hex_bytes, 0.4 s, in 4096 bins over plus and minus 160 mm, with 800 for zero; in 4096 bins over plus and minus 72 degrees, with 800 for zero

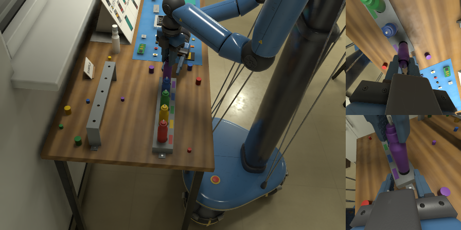R 58 823 992, -26 50 -83, -95 0 30, 50. L 43 741 948, 0 100 0, -74 -1 67, 24. Base. Camera 891, 6 74 67, 100 -8 0

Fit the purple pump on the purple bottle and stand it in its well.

84C7F989680080080077E7FB7F887A80A8017FFFFB800800800
